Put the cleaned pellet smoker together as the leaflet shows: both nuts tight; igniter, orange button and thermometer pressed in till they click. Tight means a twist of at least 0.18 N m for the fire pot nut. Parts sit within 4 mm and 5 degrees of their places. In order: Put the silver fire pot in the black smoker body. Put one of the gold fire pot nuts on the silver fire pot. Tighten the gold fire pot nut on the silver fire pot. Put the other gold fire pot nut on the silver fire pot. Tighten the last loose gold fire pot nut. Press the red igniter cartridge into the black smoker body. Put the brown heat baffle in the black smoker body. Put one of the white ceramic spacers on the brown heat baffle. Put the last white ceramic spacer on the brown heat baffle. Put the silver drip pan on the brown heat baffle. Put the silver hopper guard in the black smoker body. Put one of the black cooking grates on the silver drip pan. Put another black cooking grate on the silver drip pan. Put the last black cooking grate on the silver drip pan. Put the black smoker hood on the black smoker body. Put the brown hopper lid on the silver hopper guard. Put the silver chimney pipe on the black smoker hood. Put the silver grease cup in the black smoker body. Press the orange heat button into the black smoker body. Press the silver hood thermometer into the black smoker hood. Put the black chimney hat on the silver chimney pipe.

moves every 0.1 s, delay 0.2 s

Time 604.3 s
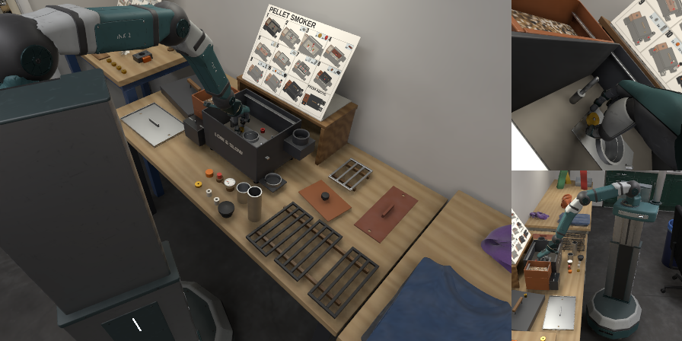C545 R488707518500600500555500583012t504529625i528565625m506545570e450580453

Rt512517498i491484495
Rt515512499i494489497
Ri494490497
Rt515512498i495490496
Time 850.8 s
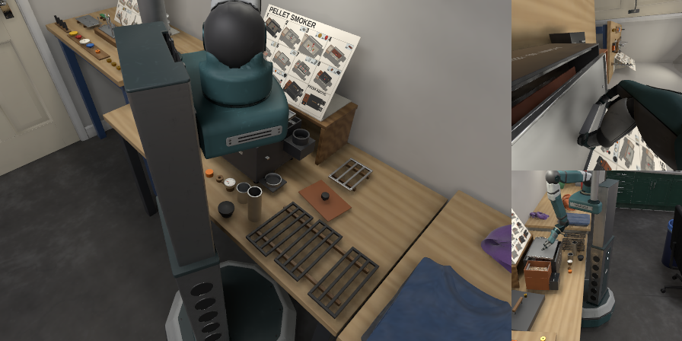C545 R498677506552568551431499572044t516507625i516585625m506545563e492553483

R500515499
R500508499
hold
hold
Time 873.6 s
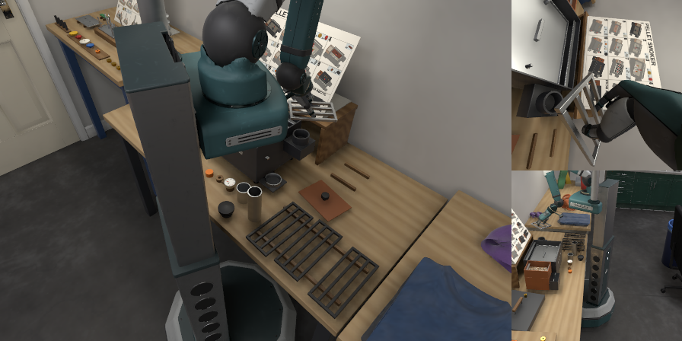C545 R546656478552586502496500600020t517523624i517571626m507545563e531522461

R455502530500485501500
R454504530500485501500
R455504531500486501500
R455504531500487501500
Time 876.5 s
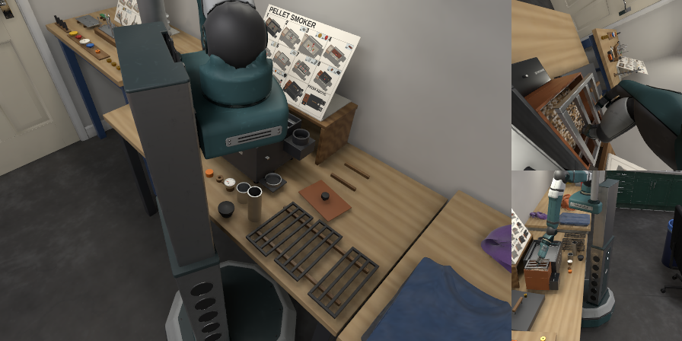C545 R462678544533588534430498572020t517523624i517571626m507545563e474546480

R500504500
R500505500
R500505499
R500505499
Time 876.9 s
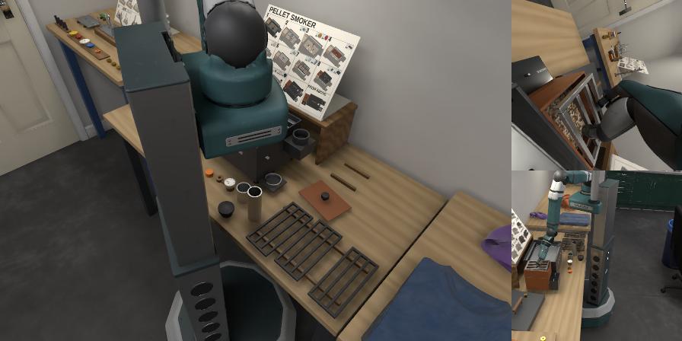C545 R463680544533588534430498572020t517523624i517571626m507545563e474549481

R500505500
R500505500
R500505499t504528491i503471490
R500504499
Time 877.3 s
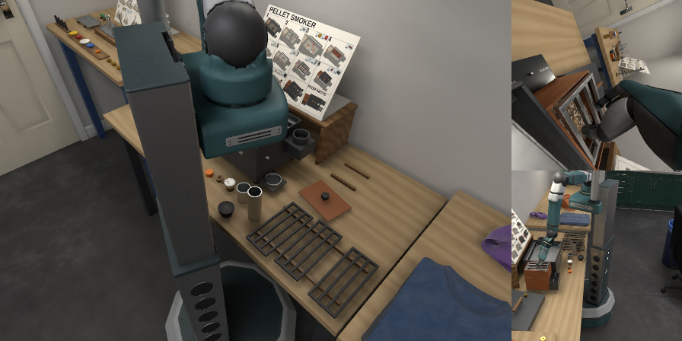C545 R463683544533588534430498572020t517523624i517571626m507545563e474551481

R500504500
R500505500
R500506499
R500504499
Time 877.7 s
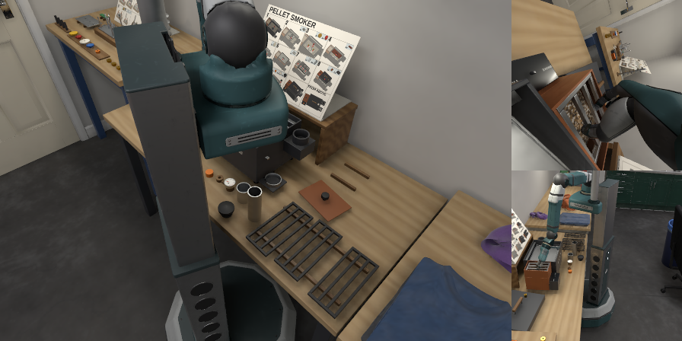C545 R463685544533588534430498572020t518523624i519571626m507545563e474554481

R500499500
hold
hold
hold
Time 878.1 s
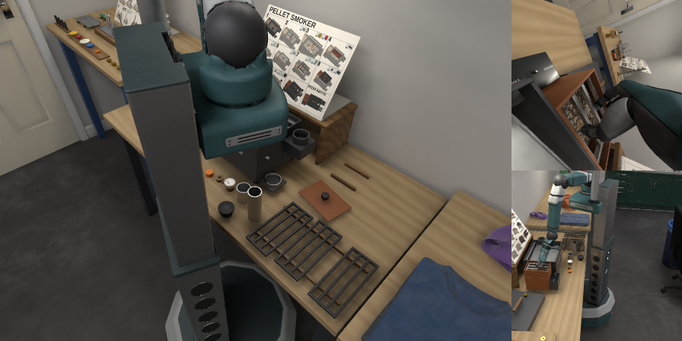C545 R463686544533588534430498572020t518523624i519571626m507545563e474554481

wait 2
Rt502522494i500477492
Rt500507499i499492499
Rt500499500i500501500
R500500500t500497500i501503500
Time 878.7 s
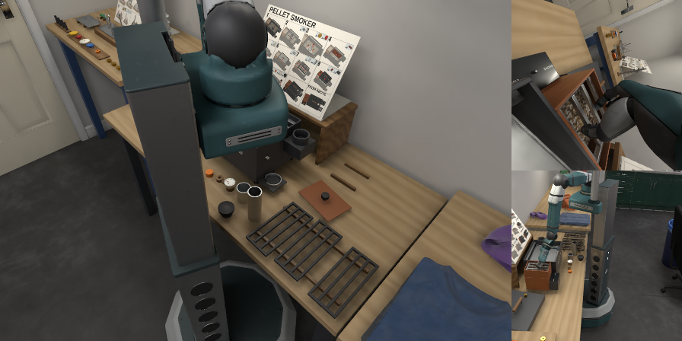C545 R463686544533588534430498572021t518523625i518571626m507545563e474554481

Rt500497500i501504500
Ri501503500
Ri501501500
Rt499498500i499499500m500499504
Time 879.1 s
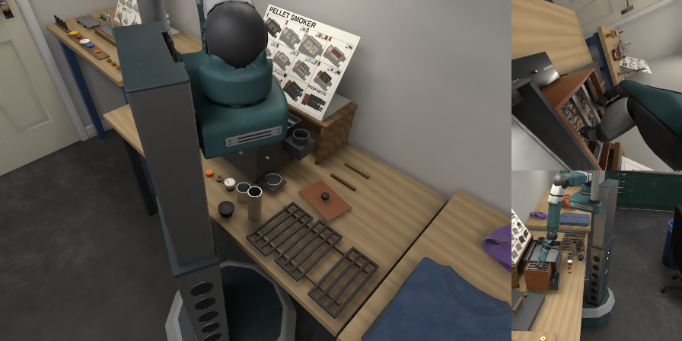C545 R463686544533588534430498572025t518520625i519574626m507545563e474554481

R501497499i497499500m500498507
R503483497500501500500t498499500i497500500m500498508
R508469492500502501500i497501500m500500506
R521470481500506503500m500501504
R533479471500510504500t499501500m500501503
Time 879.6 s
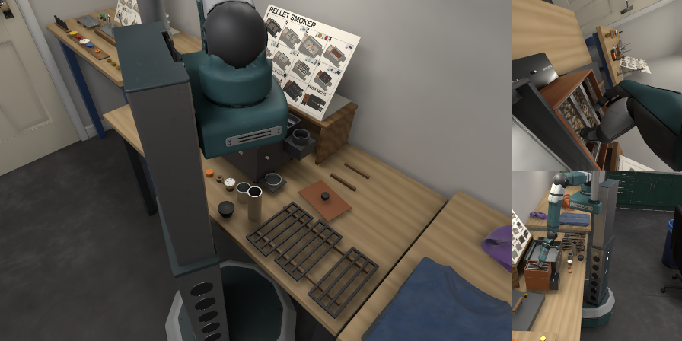C545 R463683544533588534431498572026t517518625i517575626m507543569e474551481

R540489466499512505500
R543495465499513505500
R543498464500514505500
R543498463500514505500
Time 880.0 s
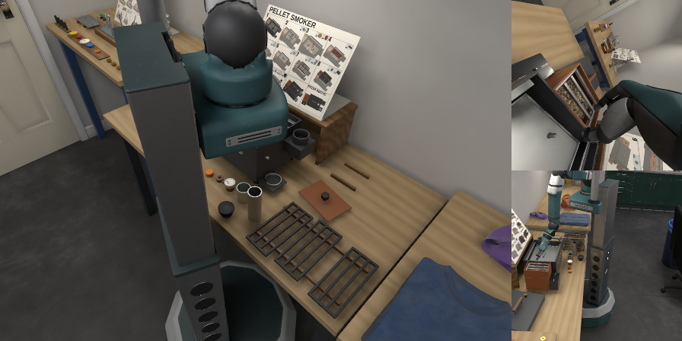C545 R477673530532590529443494582026t515518625i515575626m507544574e483538479

R544498463500515505500
R544499464501516505500
R544499463501517505500
R543500463501517505500
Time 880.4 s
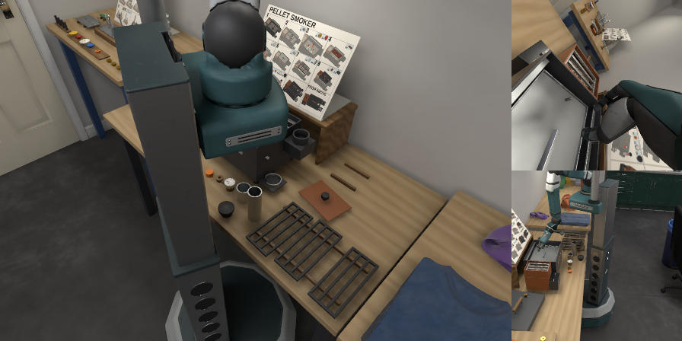C545 R495672514530593523463489592026t515519625i515575626m507544574e495537479

R542500463501518505500
R541501464501518505500
R539502465502518504500
R537502466502518504500
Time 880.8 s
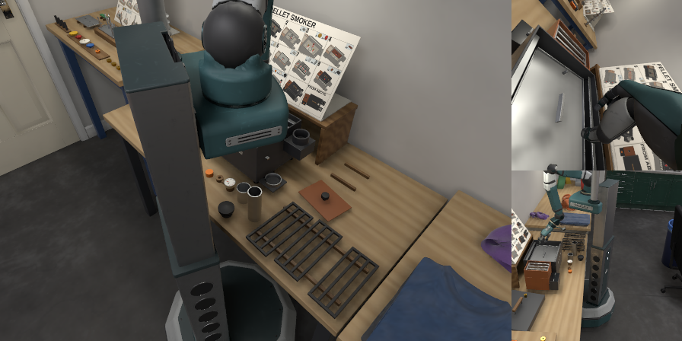C545 R510672499527595518486486598026t515519625i515575626m507544574e506538479

R535503467502518505500
R533503468503519505500
R532504468503518504500
R531504470503518504500
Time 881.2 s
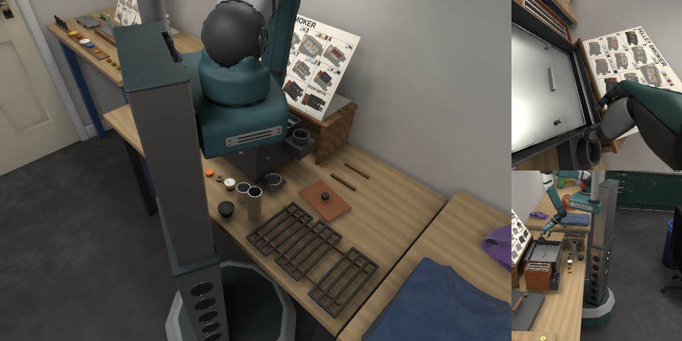C545 R525673484524596514514483597026t515519625i515575626m507544574e523543475

R529505470503518504500
R527505469503518504500
R526504467503518503500
R525502466503518503500
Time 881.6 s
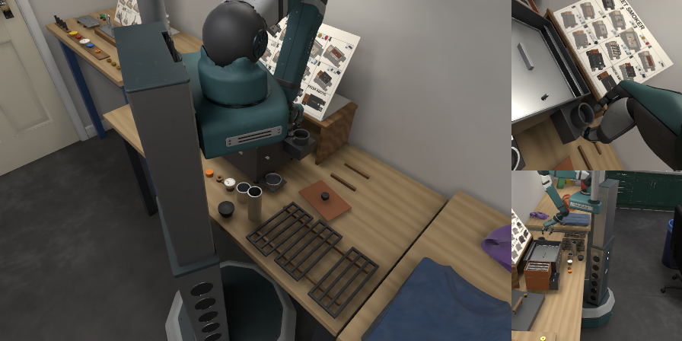C545 R539675470521597512545480587026t515519625i515575626m507544574e542550466

R523501465504519503500
R522501464504519502500
R520500463503518502500
R519500463503518502500
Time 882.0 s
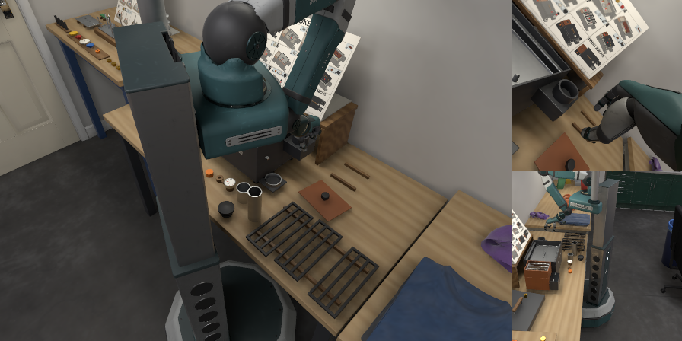C545 R547676457519597512566478572026t515519625i515575626m507544574e553553458

R519499463503519501500
R518499463503519501500
R517499463503519501500
R517498463503519501500
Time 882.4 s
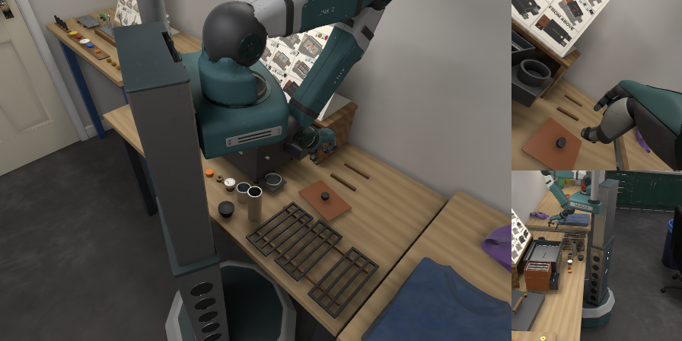C545 R556676441520597512584477550026t515519625i515575626m507544574e565557442

R516498462503519500500
R516498462503519500500
R515497461503519500500
R515497461503518500500
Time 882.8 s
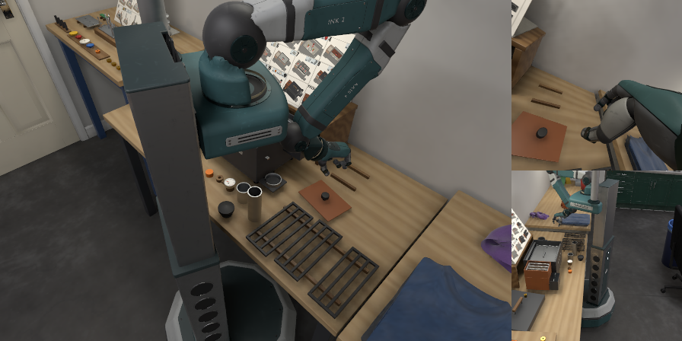C545 R563675425521597511595477523026t515519625i515575626m507544574e573558424

R515497460503518500500
R516497458503519500500
R516496457504519499500
R516496455503519499500
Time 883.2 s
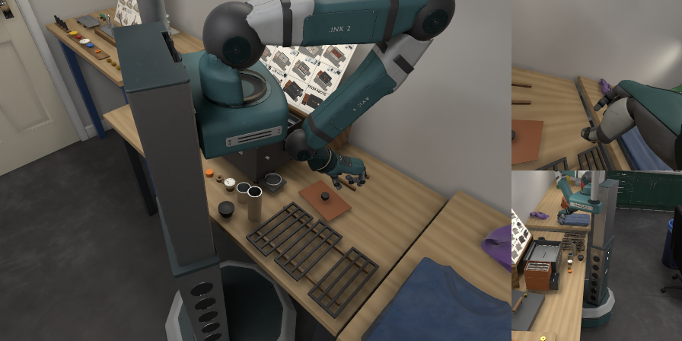C545 R569674409524597510597477494026t515519625i515575626m507544574e577555404

R516496453503519499500
R516495451503519499500
R516495449503518499500
R517495448503518498500
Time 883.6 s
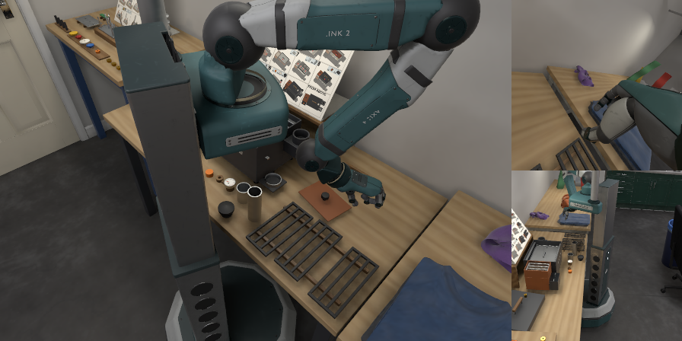C545 R577672387528596509590477462026t515519625i515575626m507544574e573549379

R516495449503516498500
R514495453503515498500
R511495462503511499500
R507497473501507499500
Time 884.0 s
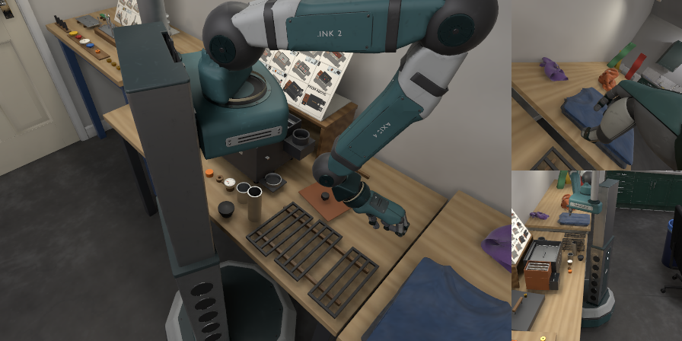C545 R584670368532594506578477442026t515519625i515575626m507544574e568544367

R503498485500504499500
R500500495
hold
hold
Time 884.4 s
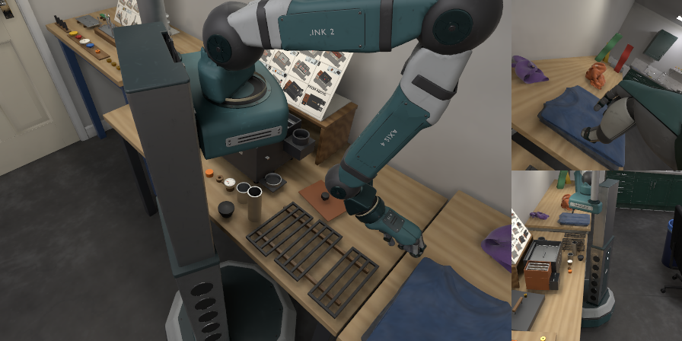C545 R587669356535594505570478432026t515519625i515575626m507544574e564540361

hold
B496500505
B488500515
B478500525
B470499534
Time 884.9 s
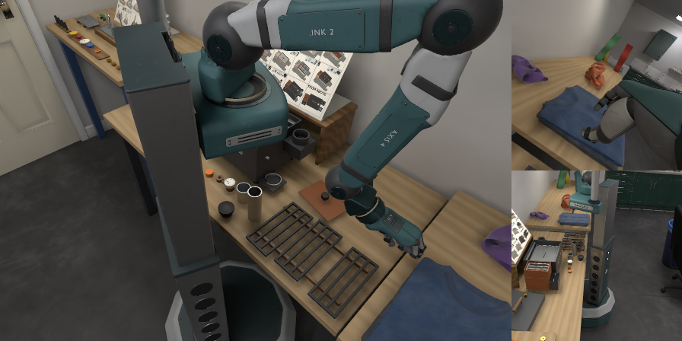C545 R587669356535594505570478432026t515519625i515575626m507544574e564541361

B462499543
B456498550
R500500500 B450498559
B444497566
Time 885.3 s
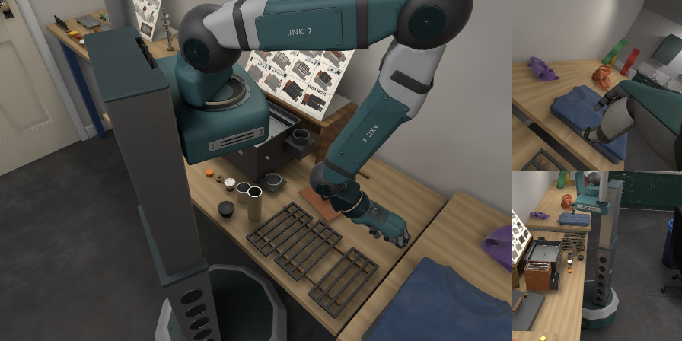C545 R577669363534594509578478442026t515519625i515575626m507544574e552541366

R499499500 B439496572
R499499500 B436496575
B434496577
B434495579
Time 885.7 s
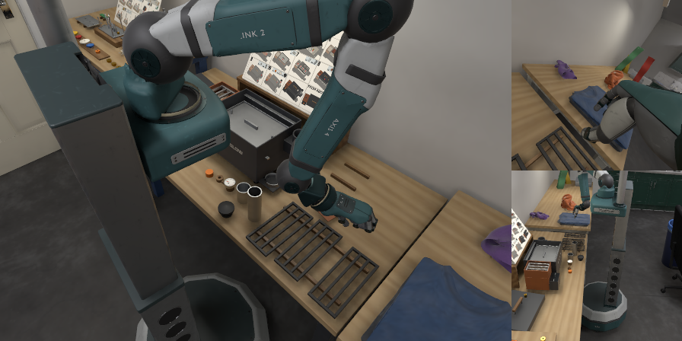C545 R558669374531594516589478459026t515519625i515575626m507544574e532541371

B434495579
B436495575
B438496572
B442496567
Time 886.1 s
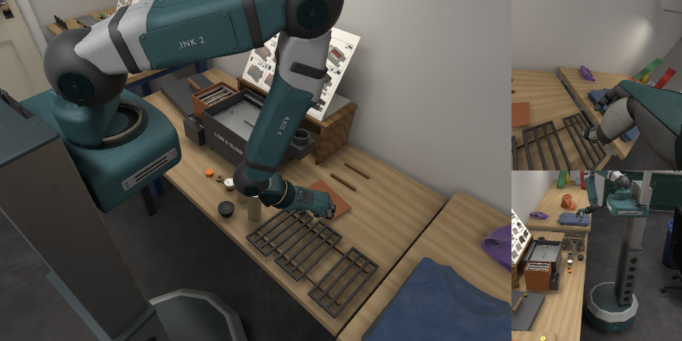C545 R535669380526594523596478482026t515519625i515575626m507544574e510541372

B447496562
B453497555
B460498546
B468498538
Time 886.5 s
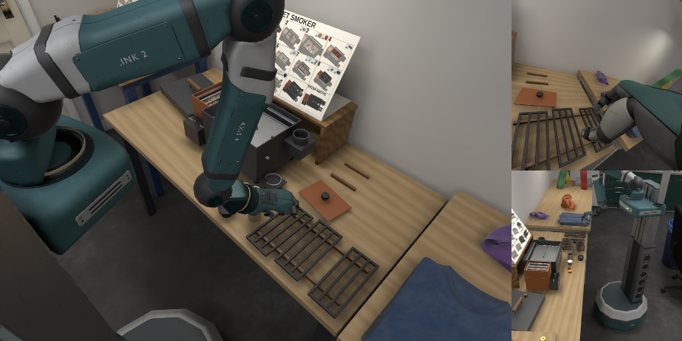C545 R516668381522594528597478499026t515519625i515575626m507544574e496541369

R501501501 B476499529
R501501501 B484499517
R501500500 B493499509
B503499510
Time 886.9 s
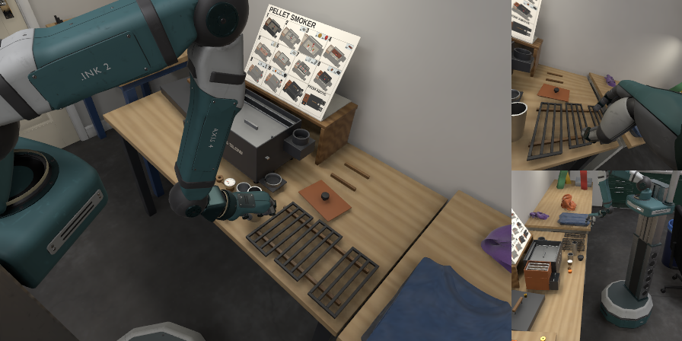C545 R503669379518594530597478512026t515519625i515575626m507544574e485541365

B515499524
R500501503 B527500544
B537501562
B542502570
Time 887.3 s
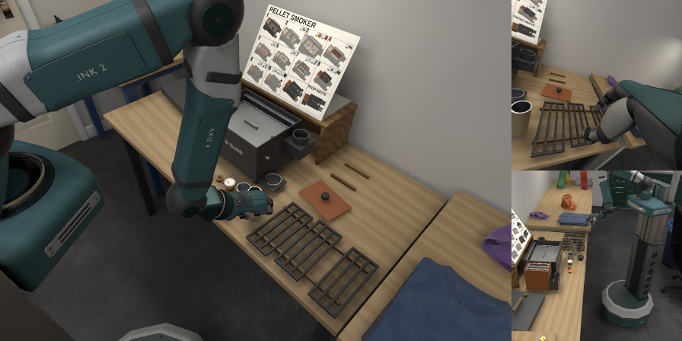C545 R503668383517594531596478514026t515519625i515575626m507544574e485541368

R500500501 B544503571
B541503567
B534502556
R500499499500500500500 B524501540
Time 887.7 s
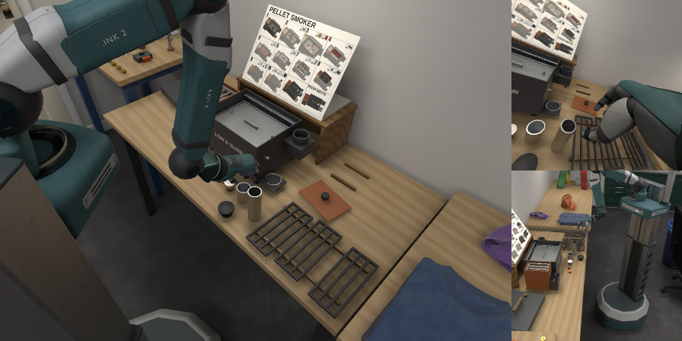C545 R491669422510594533592478534026t515519625i515575626m507544574e475541406

R500499497 B513501522
hold
hold
hold
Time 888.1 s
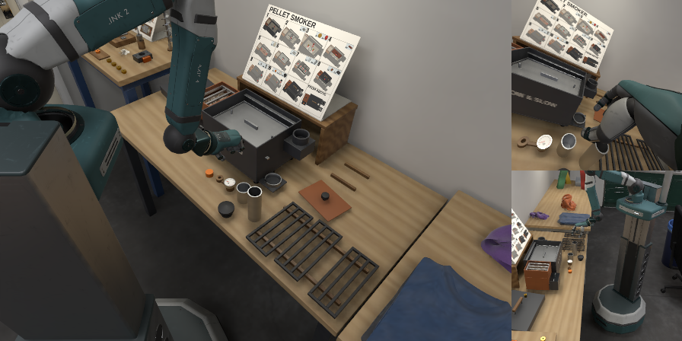C545 R483669438507594534588478543026t515519625i515575626m507544574e470540418

R500500501
hold
hold
hold
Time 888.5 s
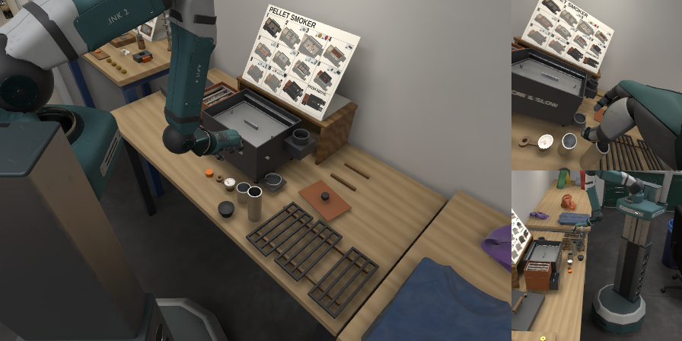C545 R483669438507594534588478542026t515519625i515575626m507544574e471540418

hold
hold
R500501500
R500506500e500506500
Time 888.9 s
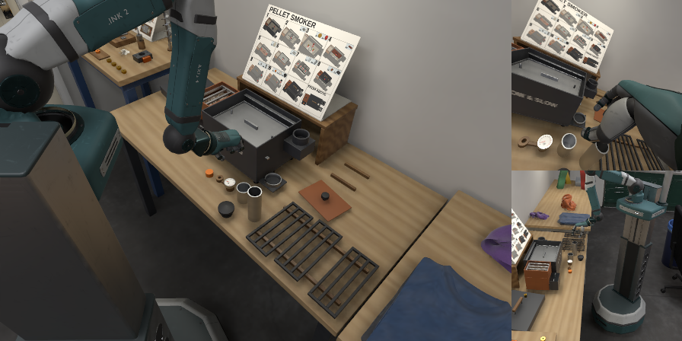C545 R483669437507594534588478542026t515519625i515575626m507544574e471540417

R500514500e500514500
R500521500e500521500
R500525500e501526501
R500524500e501524501
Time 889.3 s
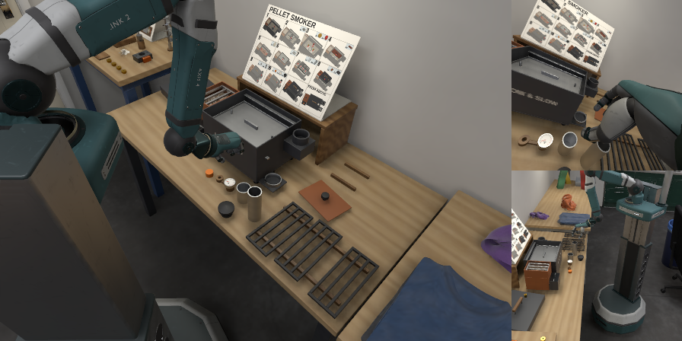C545 R483672437507594534588478542026t515519625i515575626m507544574e471544418

R500520500e500520500
R500520500e500520500
R500518500e500518499
R500511500e499511498
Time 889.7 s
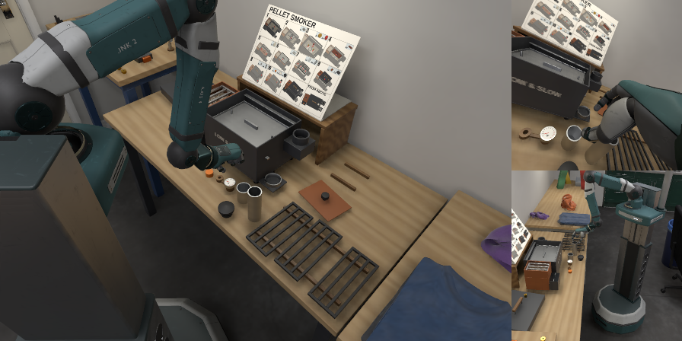C545 R483683437507594534588478542026t515519625i515575626m507544574e471556418

hold
hold
hold
hold
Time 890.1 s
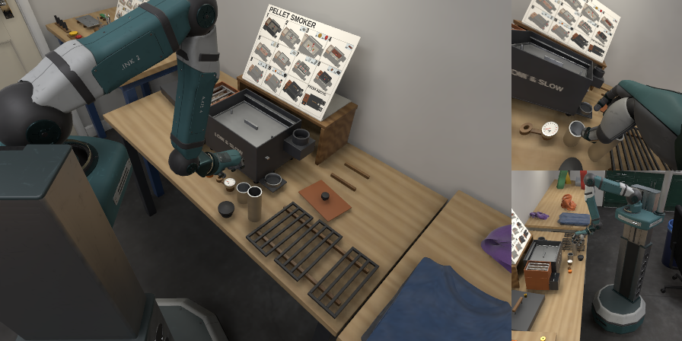C545 R483687437507594534588478542026t515519625i515575626m507544574e471559417

hold
R508501490502505501500
R517502480504511503500
R522502473505514503500
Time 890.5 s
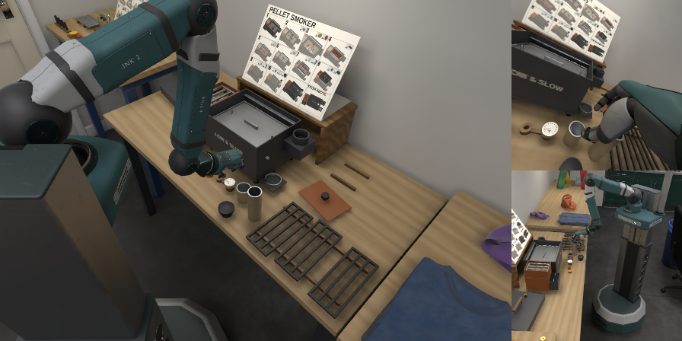C545 R484687437507594535588478541026t515519625i515575626m507544574e472560416

R524502471506516503500
R525503470506517503500
R526504469506517503500
R528505470507517503500
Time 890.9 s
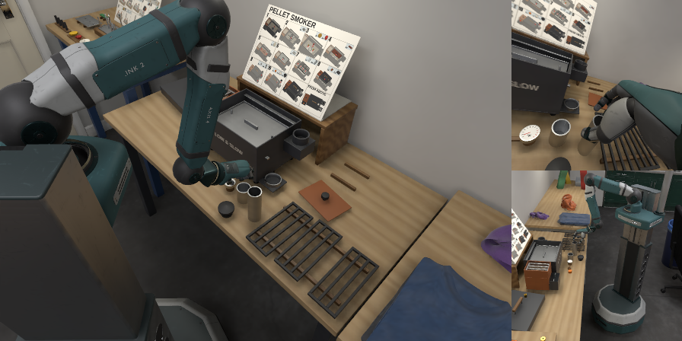C545 R493688426511591540596480519026t515519625i515575626m507544574e480562406

R529507470507517502500
R529509471507516502500
R530510471507516502500
R533512470508516502500
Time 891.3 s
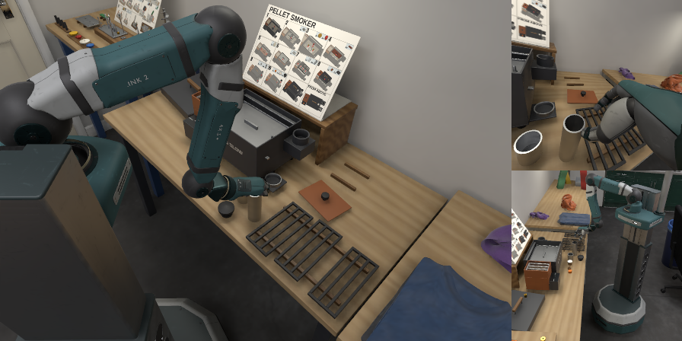C545 R505691413518587546598483492026t515519625i515575626m507544574e487566395

R536514469508516501500
R538514468507515501500
R539515467506515501500
R539515466506514500500
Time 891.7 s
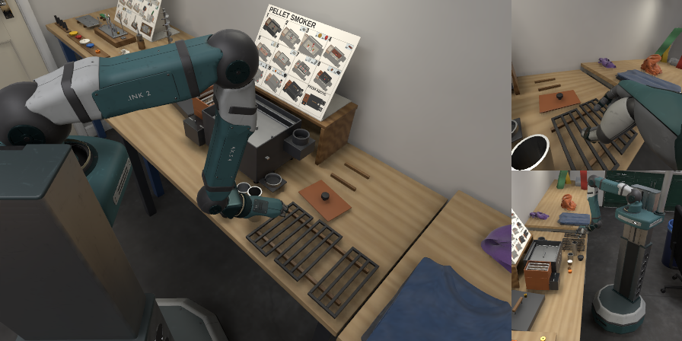C545 R518695403527582551595488470026t515519625i515575626m507544574e491570386

R539515466505513500500
R539515466505512500500
R539515466505512500500
R538515466505511500500
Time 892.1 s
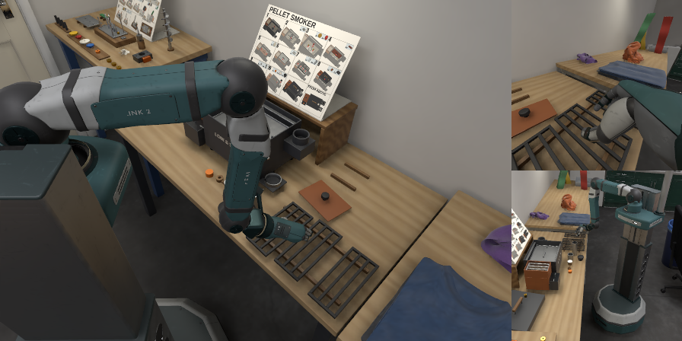C545 R536702389537577552586493450026t515519625i515575626m507544574e494577375

R538515466504511500500
R537514468504510499500
R533512471504508499500
R526510476503506500500
